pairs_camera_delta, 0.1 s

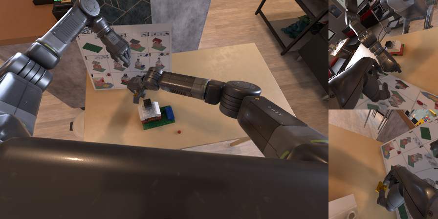R -137 -78 755, 0 39 92, -86 -47 20, 8, tips 18 30 107, 18 62 108, 6 44 65, -10 41 59, -21 40 53. L -191 -204 654, 0 39 92, -82 -52 23, 17, tips 16 -24 107, 17 -69 108, 6 -43 74, -10 -41 66, -21 -39 59. Base. Head 5 66. Camera 693, 0 -39 -92

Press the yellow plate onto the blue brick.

R: position x=+7 y=-5 z=-13 rotation rx=-0.1 ry=+0.4 rz=+0.7 grip=-8 thumb thumb_x=+0 thumb_y=+2 thumb_z=-2 index index_x=+0 index_y=-5 index_z=-3 middle middle_x=+0 middle_y=+1 middle_z=-1 ring ring_x=-1 ring_y=+1 ring_z=-1 little little_x=+0 little_y=+1 little_z=-1 | L: position x=+0 y=+0 z=+0 rotation rx=+0.1 ry=+0.0 rz=+0.0 grip=+1 thumb thumb_x=+0 thumb_y=+0 thumb_z=+0 index index_x=+0 index_y=+0 index_z=+0 middle middle_x=+0 middle_y=+0 middle_z=+0 ring ring_x=+0 ring_y=+0 ring_z=-1 little little_x=-1 little_y=+0 little_z=+0 | base forward=+0 left=+0 turn_left=+0.0
